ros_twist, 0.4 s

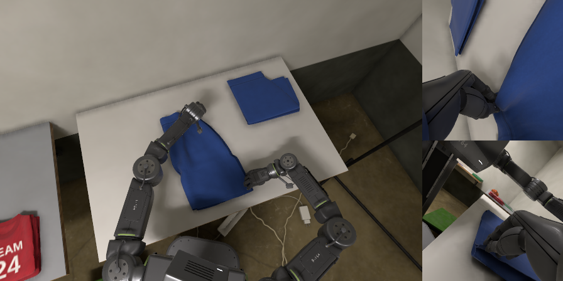R 439 -152 30, -25 35 -90, -39 82 43, 0, tips 11 38 104, 18 41 105, 3 43 106, -11 39 103, -24 40 92. L 739 146 29, 11 50 -86, -78 58 24, 0, tips 10 -37 104, 18 -42 105, 3 -39 106, -11 -38 102, -24 -40 92. Base. Camera 173 -25 1080, 39 6 -92, 17 -99 1

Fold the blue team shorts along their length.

right_twist: {linear: {x: 0.001, y: -0.006, z: -0.003}, angular: {x: 0.01, y: 0.02, z: 0.00}}
right_gripper: {position: 0.000}
right_thumb: {thumb_x: 0.000, thumb_y: 0.000, thumb_z: 0.000}
right_index: {index_x: 0.000, index_y: 0.000, index_z: 0.000}
right_middle: {middle_x: 0.000, middle_y: 0.000, middle_z: 0.000}
right_ring: {ring_x: 0.000, ring_y: 0.000, ring_z: 0.000}
right_little: {little_x: 0.000, little_y: 0.000, little_z: 0.000}
left_twist: {linear: {x: 0.015, y: -0.024, z: -0.003}, angular: {x: -0.06, y: -0.09, z: -0.02}}
left_gripper: {position: 0.000}
left_thumb: {thumb_x: 0.000, thumb_y: 0.000, thumb_z: 0.000}
left_index: {index_x: 0.000, index_y: 0.000, index_z: 0.000}
left_middle: {middle_x: 0.000, middle_y: 0.000, middle_z: 0.000}
left_ring: {ring_x: 0.000, ring_y: 0.000, ring_z: 0.000}
left_little: {little_x: 0.000, little_y: 0.000, little_z: 0.000}
cmd_vel: {linear: {x: 0.000, y: 0.000}, angular: {z: 0.000}}
